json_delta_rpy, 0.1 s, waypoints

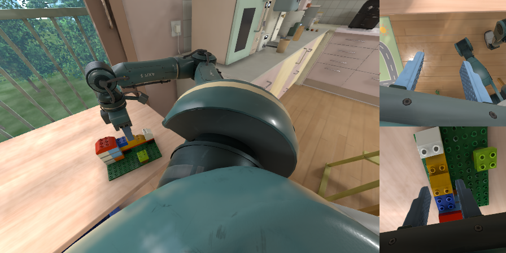R 367 -299 94, 1 0 -100, -76 65 -1, 38. L 392 186 221, 0 0 -100, -66 -75 0, 54. Base. Head -71 45. Camera 56 -77 439, 23 -67 -71, -95 -32 0

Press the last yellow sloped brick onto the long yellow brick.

{"right": {"position": {"x": -34.7, "y": 7.4, "z": 53.8}, "rotation": {"roll": 0.2, "pitch": 0.0, "yaw": 0.0}, "grip": 0.64}, "left": {"position": {"x": 0.0, "y": -0.3, "z": -0.1}, "rotation": {"roll": 0.1, "pitch": 0.1, "yaw": -0.1}}, "base": {"forward": 0.2, "left": 0.3, "turn_left": 0.0}, "head": {"pan": 0.5, "tilt": 0.0}}
